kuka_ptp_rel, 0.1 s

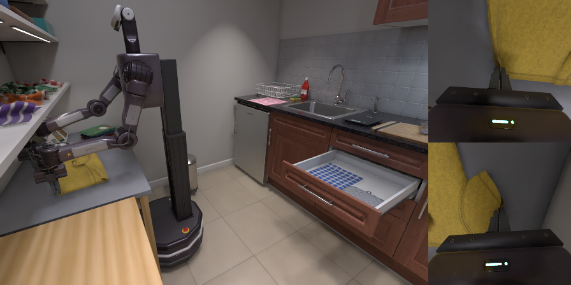R joints 43 -8 -9 38 0 -80 -86, 642 -103 797, 2 0 -100, 99 14 2, 2. L joints 17 -1 9 77 -66 -94 -24, 508 198 795, 2 0 -100, -99 -14 -2, 3. Torso joints 785. Base. Camera 213 1225 1356, -41 -82 -39, -89 45 -2

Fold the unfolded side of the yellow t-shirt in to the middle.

R: PTP_REL {A1 -2.31, A2 0.42, A3 -0.42, A4 4.30, A5 -0.01, A6 -0.95, A7 0.08}
R: GRIP(1.1)
L: PTP_REL {A1 -0.43, A2 0.05, A3 0.07, A4 0.80, A5 -0.22, A6 0.26, A7 0.12}
L: GRIP(1.5)
